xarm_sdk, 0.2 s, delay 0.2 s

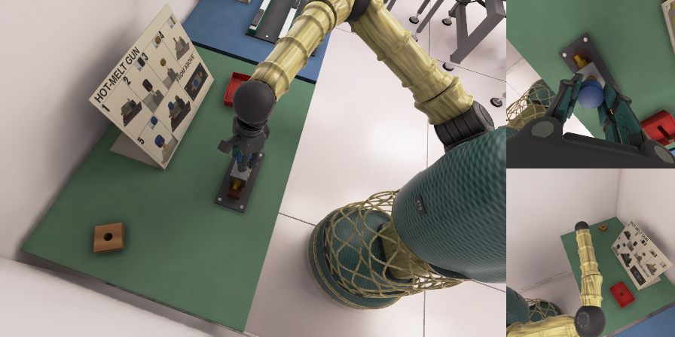R 749 -92 154, -1 0 -100, 38 -93 0, 37. Camera 808 286 825, -11 -46 -88, -99 1 12
arm.set_servo_cartesian([749.0, -92.4, 153.9, -179.9, 0.4, 22.1])
arm.set_gripper_position(283)

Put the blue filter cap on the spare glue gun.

arm.set_servo_cartesian([750.8, -91.4, 150.3, -179.8, 0.0, 22.0])
arm.set_gripper_position(208)
